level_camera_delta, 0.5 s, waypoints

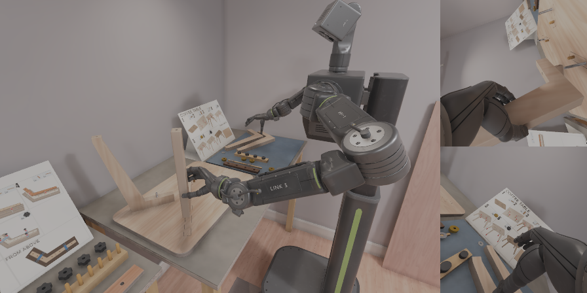R 193 445 1306, -36 93 12, -87 -38 33, 81, tips 13 -10 103, 18 89 104, 3 90 105, -11 90 102, -24 88 86. L -107 389 601, -93 37 5, 8 32 -94, 43, tips 13 -12 104, 18 -67 105, 4 -67 105, -10 -67 102, -23 -74 92. Base. Camera 605, 0 39 92, 100 1 0

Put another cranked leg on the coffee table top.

R502513579504547447500i500500500r500500500 L498514501500500500485t500470492i499516497m499510498r500505499l500500500 B500500500
